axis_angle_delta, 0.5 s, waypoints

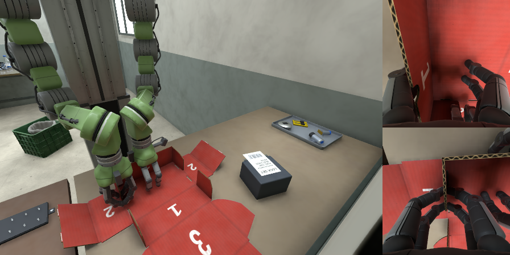R 473 -110 31, 0 0 -100, 2 100 0, 0, tips 19 -6 146, 18 6 146, -18 5 146, -18 -4 146. L 432 -6 18, -1 0 -100, 100 2 -1, 71, tips 18 43 147, 18 -43 147, -18 -43 147, -18 41 146. Base. Camera 886 -161 488, -69 53 -50, 61 80 1

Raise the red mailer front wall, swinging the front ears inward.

right position: -0.2 0.0 -0.3; rotation: -0.02 -0.91 0.42 0.1; thumb: 0.0 2.4 -1.5; index: 0.0 -3.5 -2.5; middle: 0.0 -3.5 -2.4; ring: 0.0 3.5 -2.5
left position: -0.3 0.2 -1.6; rotation: 0.28 0.96 -0.06 0.7; gripper: 7.0; thumb: 0.0 -0.1 0.0; index: 0.0 0.0 -0.1; middle: 0.0 0.0 0.0; ring: 0.0 0.3 0.1
base: 0.0 0.0 0.0
